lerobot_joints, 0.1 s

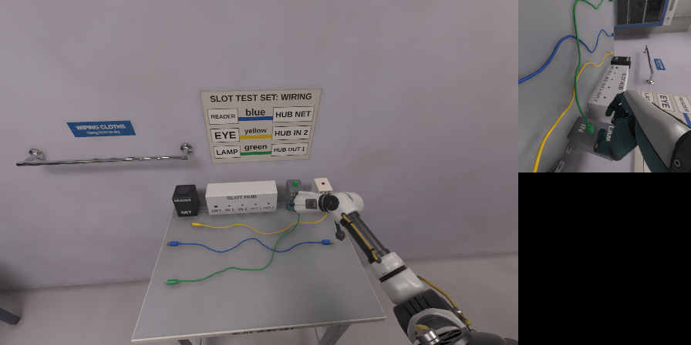R joints 8 39 93 69 -49 -98, 549 -391 90, 72 -21 -66, 28 96 1, 15, tips 17 26 106, 17 68 107, 7 44 74, -10 41 63, -22 40 58. Torso joints 411. Base. Camera 75 -37 706, 73 -29 -62, -37 -93 0
{"j1.pos": 8.3, "j2.pos": 38.6, "j3.pos": 93.0, "j4.pos": 69.4, "j5.pos": -49.0, "j6.pos": -97.9, "grip.pos": 16, "thumb_x.pos": 17.1, "thumb_y.pos": 25.9, "thumb_z.pos": 106.4, "index_x.pos": 17.2, "index_y.pos": 67.7, "index_z.pos": 107.4, "middle_x.pos": 6.6, "middle_y.pos": 43.9, "middle_z.pos": 73.9, "ring_x.pos": -10.1, "ring_y.pos": 41.3, "ring_z.pos": 63.3, "little_x.pos": -21.9, "little_y.pos": 39.8, "little_z.pos": 57.9, "t1.pos": 411.1, "forward.pos": 0.0, "left.pos": 0.0, "turn_left.pos": 0.0}

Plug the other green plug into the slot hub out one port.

{"j1.pos": 0.7, "j2.pos": 41.7, "j3.pos": 103.5, "j4.pos": 63.5, "j5.pos": -46.6, "j6.pos": -77.4, "grip.pos": 15, "thumb_x.pos": 17.1, "thumb_y.pos": 25.4, "thumb_z.pos": 106.1, "index_x.pos": 17.0, "index_y.pos": 67.5, "index_z.pos": 107.3, "middle_x.pos": 6.6, "middle_y.pos": 44.0, "middle_z.pos": 74.3, "ring_x.pos": -10.1, "ring_y.pos": 41.3, "ring_z.pos": 64.7, "little_x.pos": -21.5, "little_y.pos": 39.6, "little_z.pos": 58.6, "t1.pos": 411.1, "forward.pos": 0.0, "left.pos": 0.1, "turn_left.pos": 0.0}
